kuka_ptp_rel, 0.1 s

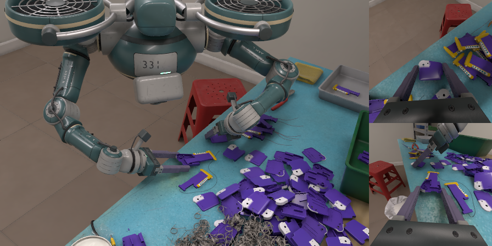R joints 42 23 -59 76 -65 68 -85, 287 59 15, -31 87 -38, 94 34 0, 54. L joints 60 55 -77 106 -74 104 -117, 171 201 15, -65 -11 -75, -17 99 0, 64. Torso joints 426. Camera 1113 -92 779, -79 15 -59, 15 99 5

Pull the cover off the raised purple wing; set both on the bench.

R: PTP_REL {A1 -0.08, A2 -0.05, A3 0.12, A4 -0.11, A5 0.17, A6 0.09, A7 -0.23}
R: GRIP(65.0)
L: GRIP(79.0)
